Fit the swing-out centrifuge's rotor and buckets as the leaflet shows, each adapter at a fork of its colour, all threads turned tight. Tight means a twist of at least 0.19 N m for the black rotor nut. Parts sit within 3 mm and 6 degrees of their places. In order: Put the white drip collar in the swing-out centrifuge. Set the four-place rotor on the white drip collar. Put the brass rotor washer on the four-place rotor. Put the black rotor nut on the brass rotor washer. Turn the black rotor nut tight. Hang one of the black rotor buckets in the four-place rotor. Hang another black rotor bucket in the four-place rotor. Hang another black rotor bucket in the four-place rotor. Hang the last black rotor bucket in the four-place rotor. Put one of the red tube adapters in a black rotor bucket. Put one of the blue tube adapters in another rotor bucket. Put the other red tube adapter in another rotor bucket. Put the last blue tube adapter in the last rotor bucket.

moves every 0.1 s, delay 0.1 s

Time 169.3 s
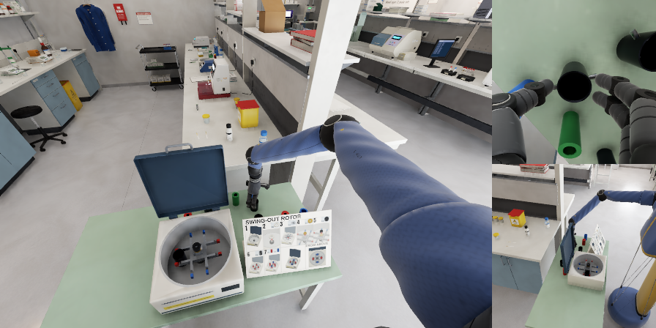C541 R511737438500600500468500405061t500457677i515541678m485541678e574582377 E489540

Rt500504500i500496500m500496500
Rt500505500m500495500
Rt500505500i500496500m500495500
Rt500505500i500496500m500495500
Rt500505500i500496500m500495500
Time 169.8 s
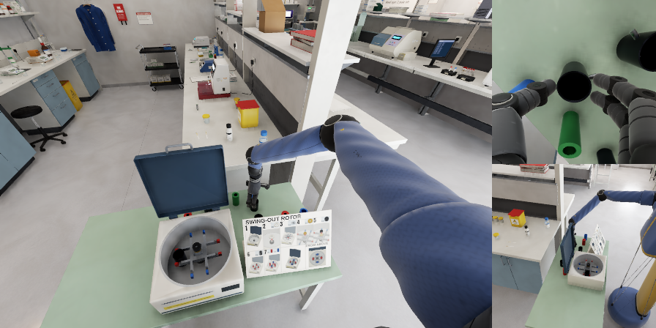C541 R511737438499600500468500405053t500462677i515538678m485537678e574582377 E489540

Rt500505500i500496500m500495500
Rt500499500i500496500m500495500
Rt500499500i500501500m500499500
Rt500506498i500497499m500496499
Rt500514497i500494499m500493498
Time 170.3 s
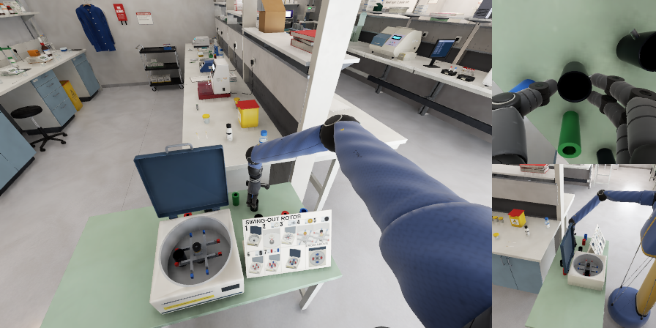C541 R511737438499600500468500405046t500464677i515534678m485532678e574582377 E489540

R500498499t500518495i500489498m500490497
R500494498t500515496m500489497
R499490498t500515496i500488497m500488497
R499486499
